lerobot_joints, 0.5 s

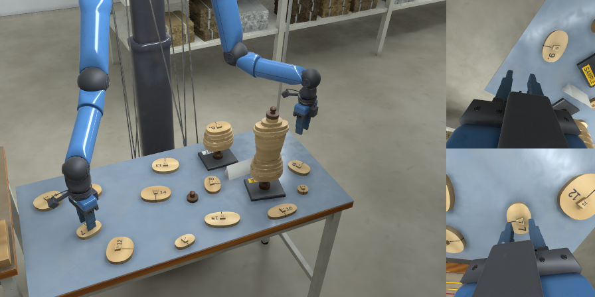R joints 25 27 46 0 -73 -137, 528 -425 49, 0 0 -100, 93 37 0, 34. L joints 34 9 86 0 -95 -7, 423 444 122, 0 0 -100, 44 -90 0, 34. Torso joints 781. Base. Camera 1633 -470 1166, -71 34 -62, 41 91 3
{"right_j1.pos": 25.0, "right_j2.pos": 27.4, "right_j3.pos": 45.8, "right_j4.pos": 0.0, "right_j5.pos": -72.9, "right_j6.pos": -136.5, "right_grip.pos": 36, "left_j1.pos": 33.6, "left_j2.pos": 8.9, "left_j3.pos": 86.5, "left_j4.pos": -0.1, "left_j5.pos": -95.4, "left_j6.pos": -7.2, "left_grip.pos": 36, "t1.pos": 780.8, "forward.pos": 0.0, "left.pos": 0.0, "turn_left.pos": 0.0}

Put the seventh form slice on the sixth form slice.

{"right_j1.pos": 25.1, "right_j2.pos": 30.6, "right_j3.pos": 36.0, "right_j4.pos": 0.0, "right_j5.pos": -66.3, "right_j6.pos": -136.6, "right_grip.pos": 36, "left_j1.pos": 33.6, "left_j2.pos": 8.9, "left_j3.pos": 86.5, "left_j4.pos": -0.1, "left_j5.pos": -95.4, "left_j6.pos": -7.2, "left_grip.pos": 36, "t1.pos": 780.8, "forward.pos": -0.1, "left.pos": 0.2, "turn_left.pos": 0.0}
